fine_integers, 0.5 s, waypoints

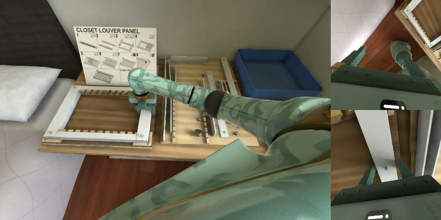R 493 -125 826, -1 0 -100, -50 -87 1, 61. L 392 413 1248, 0 0 -100, 0 -100 0, 110. Base. Head -28 56. Camera 118 -33 1393, 49 -26 -83, -47 -88 0
49280,-12496,82620,30313,-8122,-134,6095,39195,41294,124760,-31400,6,37,11000,0,0,0,-4877,9785

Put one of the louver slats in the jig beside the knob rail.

49017,-12644,86933,30309,-8124,-110,2095,39188,41285,124769,-31397,6,35,11000,0,-3,-1,-4873,9784
